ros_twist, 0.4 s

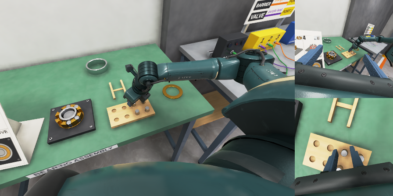R 470 -197 40, 38 13 -92, 32 -95 0, 32. L 288 317 309, 56 -83 -7, -83 -56 3, 110. Base. Head -31 48. Camera 97 -41 497, 57 -35 -74, -52 -85 0

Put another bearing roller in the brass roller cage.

right_twist: {linear: {x: -0.001, y: 0.000, z: -0.001}, angular: {x: 0.00, y: 0.00, z: 0.00}}
right_gripper: {position: 0.009}
left_twist: {linear: {x: 0.000, y: 0.000, z: 0.000}, angular: {x: 0.00, y: 0.00, z: 0.00}}
left_gripper: {position: 0.110}
cmd_vel: {linear: {x: 0.000, y: 0.000}, angular: {z: 0.000}}
head: {pan: 0.00, tilt: 0.00}
